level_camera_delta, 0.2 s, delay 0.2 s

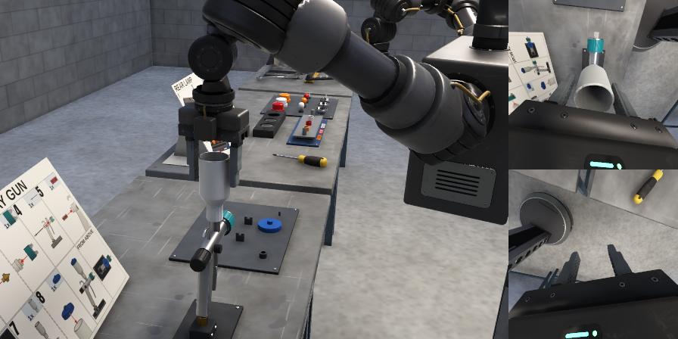R 344 378 1518, 0 100 0, -30 0 95, 52. L -63 350 873, 0 100 0, 94 0 -35, 65. Base. Camera 624, 1 36 93, 100 -2 0

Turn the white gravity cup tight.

R500500500 L501499500500462500484 B500500500
